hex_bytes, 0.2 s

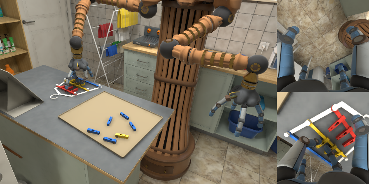R -382 654 1234, 0 100 0, -85 0 52, 18, tips 0 -19 178, 123 0 173, 0 19 178, -118 0 176. L 502 554 737, 0 100 0, -95 0 32, 195, tips 0 110 179, 110 0 179, 0 -110 179, -110 0 179. Base. Camera 704, 3 50 86, 100 -6 0

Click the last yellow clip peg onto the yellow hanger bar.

8836D97777FE8026FEE5C8007F680F84C8007C080080A80D7BA8007CD800800800800800800000800800800800800800800800800800800800800800800
